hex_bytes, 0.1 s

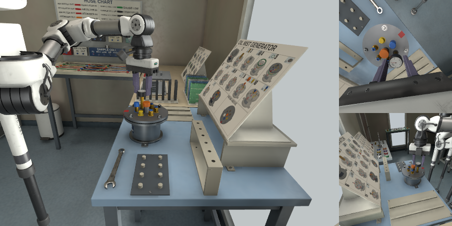R -91 215 687, 0 100 0, -88 0 48, 42. Camera 1237, 2 40 92, 100 -5 0

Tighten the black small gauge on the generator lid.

8008008008078045519E2
